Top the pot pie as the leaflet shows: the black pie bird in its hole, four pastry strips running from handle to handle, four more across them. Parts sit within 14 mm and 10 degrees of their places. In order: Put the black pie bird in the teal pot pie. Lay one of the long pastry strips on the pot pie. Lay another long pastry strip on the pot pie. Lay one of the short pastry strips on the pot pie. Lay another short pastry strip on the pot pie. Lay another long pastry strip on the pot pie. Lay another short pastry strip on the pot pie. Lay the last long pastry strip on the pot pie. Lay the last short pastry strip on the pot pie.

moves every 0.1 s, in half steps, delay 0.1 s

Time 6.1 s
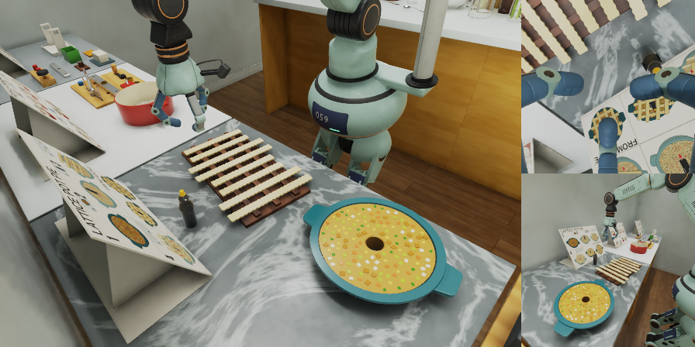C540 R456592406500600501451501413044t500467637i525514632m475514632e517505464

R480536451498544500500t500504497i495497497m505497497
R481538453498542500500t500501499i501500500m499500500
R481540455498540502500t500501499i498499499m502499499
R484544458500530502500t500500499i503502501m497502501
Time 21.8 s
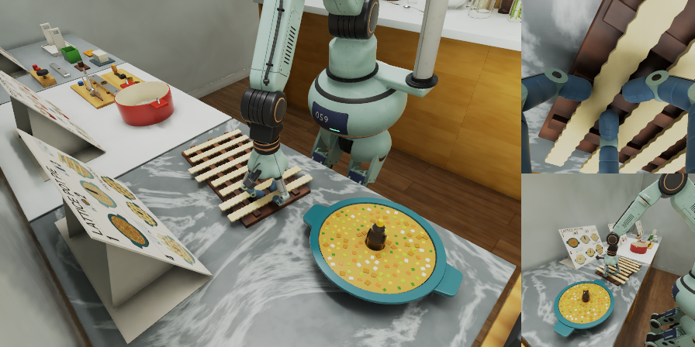C540 R497643401500600500445500584028t500476633i519511632m484510633e524513448

Rt500505498i494496498m502498498
Rt500506498i493496497m503497497
Ri496497498m503497498
hold
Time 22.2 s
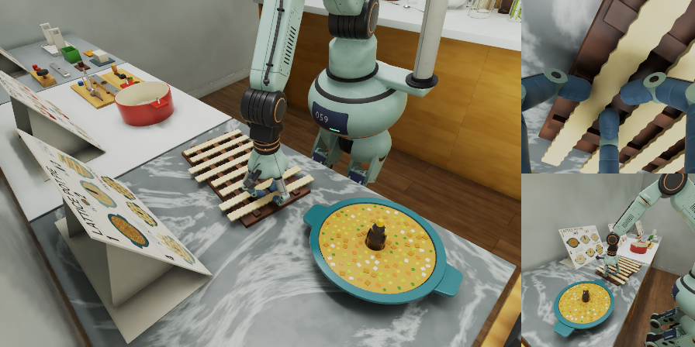C540 R497643401500600500445500584024t500476632i516511632m485510632e524513448

Ri499496499m502496498
hold
hold
R500494500
R500482500i500495498m501495498
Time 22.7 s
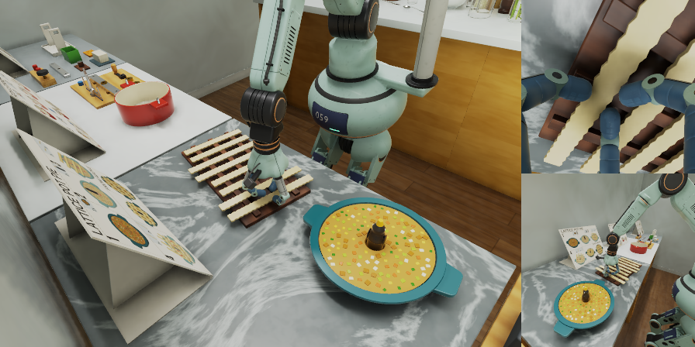C540 R497643401500600500445500584023t500476633i515510632m486510632e524513448

R500464500
R502448500500498500500i498497498m503497497
R507428495500488500500
R516416489500474500500
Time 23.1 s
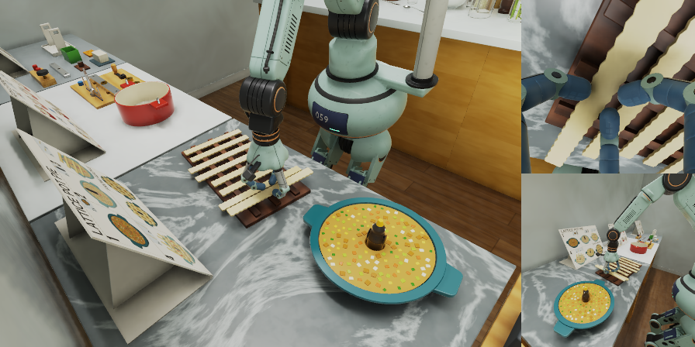C540 R497635401500600500445500583023t500476634i515509631m487509632e526509451

R529418480500456498500
R539428472500442498500
R550440464500434500500
R559454458502434500500
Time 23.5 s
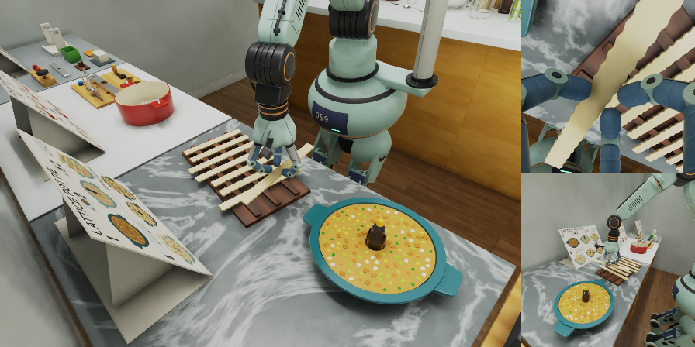C540 R503618397500600499422501562021t500476634i514509631m488509630e533500457

R565468455502434500500
R566476453500434498500
R570486452500434498500
R572494450500434500500
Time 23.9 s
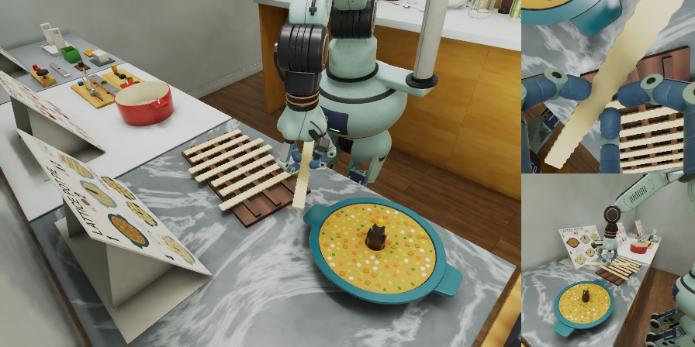C540 R517610387500600500401500516021t500476634i514509631m488509630e540499455

R570498450500434500500
R572500450500434498500
R572504452500434498500
R572506452500434498500
